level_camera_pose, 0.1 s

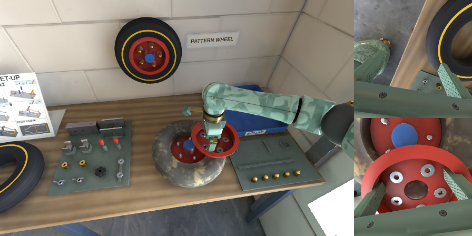R 114 527 385, 0 100 1, -5 -1 100, 105. L -590 475 120, 0 100 -1, -32 1 95, 96. Base. Head -9 47. Camera 676, 0 73 68, 100 0 0
R529632346500600501495499600105 L353619280500600499468501595096 B500500500 E500500

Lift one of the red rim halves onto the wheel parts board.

R541632347500600501503499600110 E499500
